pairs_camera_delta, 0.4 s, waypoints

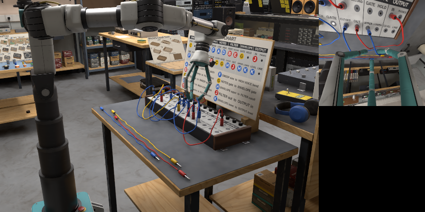R 143 -35 1353, -19 98 -4, 17 -1 -99, 33, tips 0 -22 199, 20 11 199, -20 11 199. Base. Camera 607, -2 -94 -34

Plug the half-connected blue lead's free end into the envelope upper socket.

position x=+8 y=+2 z=+5 rotation rx=+3.0 ry=+3.0 rz=-1.2 grip=-1 thumb thumb_x=+0 thumb_y=-1 thumb_z=+0 index index_x=-1 index_y=+0 index_z=+0 middle middle_x=+0 middle_y=+0 middle_z=+0
